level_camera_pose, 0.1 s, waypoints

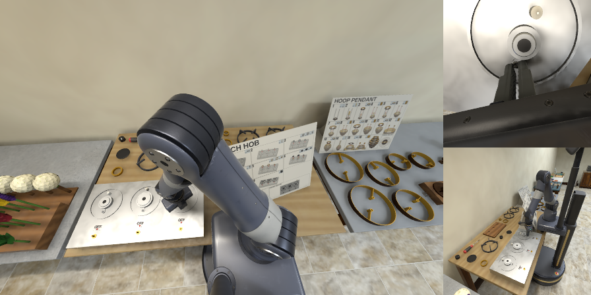R -177 699 191, 0 100 0, 77 0 64, 7. Base. Camera 778, 0 81 59, 100 0 0
R456675298500600500577500564007 B500500500

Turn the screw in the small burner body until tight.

R456675297501600500591499542000 B501500500
